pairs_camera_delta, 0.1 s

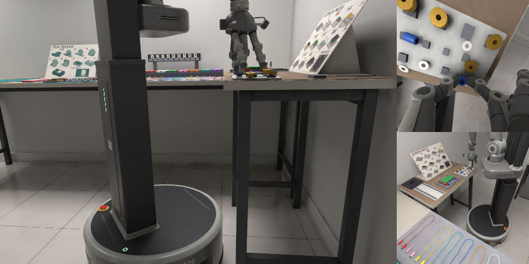R 137 -216 886, 3 97 22, 19 21 -96, 12, tips 0 -20 176, 30 119 162, 0 15 178, -30 119 162. Base. Camera 909, -2 -97 -26

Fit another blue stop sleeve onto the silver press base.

position x=+0 y=-9 z=+0 rotation rx=+0.5 ry=-0.5 rz=-0.1 grip=-12 thumb thumb_x=+0 thumb_y=+7 thumb_z=-2 index index_x=+0 index_y=-8 index_z=+6 middle middle_x=+0 middle_y=-11 middle_z=-4 ring ring_x=+0 ring_y=-8 ring_z=+6 | base forward=+0 left=+0 turn_left=+0.0
